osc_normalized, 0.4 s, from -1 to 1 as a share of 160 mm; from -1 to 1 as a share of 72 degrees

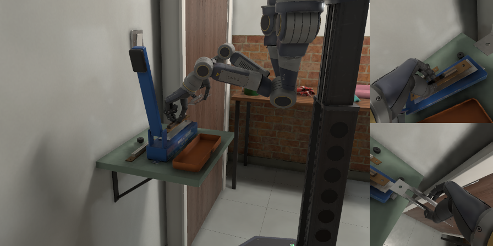R 394 -233 137, 0 0 -100, 97 -25 0, 33, tips 15 22 124, 24 70 125, 6 70 125, -11 42 56, -22 42 51. L 464 7 103, 0 0 -100, -97 24 0, 9, tips 15 -34 123, 24 -58 125, 6 -58 125, -10 -40 62, -21 -40 56. Base. Camera 275 1174 477, 13 -94 -31, -99 -13 -1

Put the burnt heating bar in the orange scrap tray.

[0.000, 0.000, 0.000, 0.000, 0.000, 0.000, 0.62, 0.000, 0.000, 0.000, 0.000, 0.000, 0.000, 0.000, 0.000, 0.000, 0.000, 0.000, 0.000, 0.000, 0.000, 0.000, -0.041, 0.038, 0.110, 0.000, 0.000, 0.000, 1.00, 0.000, 0.000, 0.000, 0.000, 0.000, 0.000, 0.000, 0.000, 0.000, 0.001, 0.001, -0.016, -0.002, -0.008, -0.013, 0.000, 0.000, 0.000]
